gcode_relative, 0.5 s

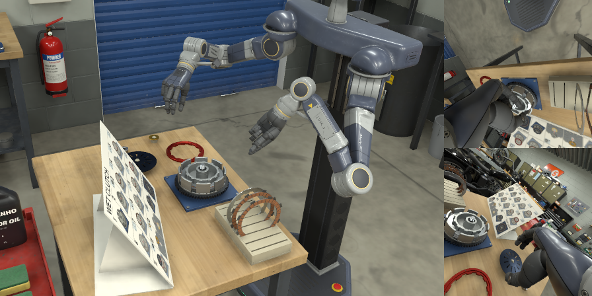R 512 -206 186, 26 17 -95, 79 52 31, 60, tips 15 10 125, 24 84 125, 6 84 126, -10 40 66, -22 39 59. L 429 121 177, 87 7 -48, 37 56 74, 5, tips 15 -32 124, 16 -61 125, 6 -44 73, -10 -40 65, -21 -39 58. Base. Camera 1232 1084 950, -49 -69 -53, -83 55 5

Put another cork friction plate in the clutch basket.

T1 G91 G1 X0.1 Y0.4 Z0.0 A0.0 B0.0 C0.0 S59.7
T2 G91 G1 X20.3 Y87.5 Z21.7 A-16.1 B19.0 C13.5 S5.1
T2 M100 (little) -1.0 -0.8 1.8
